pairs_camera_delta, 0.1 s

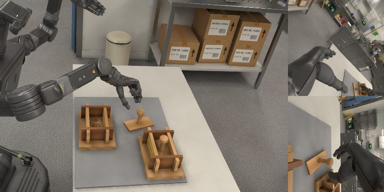R -46 28 1332, 35 91 24, 58 -41 71, 48, tips 15 16 124, 23 78 126, 7 78 126, -10 40 66, -21 39 60. L -250 -442 1631, 54 68 -49, -71 5 -71, 96, tips 15 12 123, 21 -106 124, 4 -106 125, -13 -107 122, -28 -104 102. Base. Camera 1808, 14 -80 -58

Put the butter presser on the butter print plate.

R: position x=+26 y=+4 z=+4 rotation rx=-1.0 ry=+7.2 rz=+5.1 grip=+1 thumb thumb_x=+0 thumb_y=+0 thumb_z=+0 index index_x=+0 index_y=+0 index_z=+0 middle middle_x=+0 middle_y=+0 middle_z=+0 ring ring_x=+0 ring_y=+0 ring_z=+0 little little_x=+1 little_y=+0 little_z=+0 | L: position x=+0 y=+0 z=+0 rotation rx=+0.0 ry=+0.1 rz=+0.0 | base forward=+0 left=+0 turn_left=+0.0
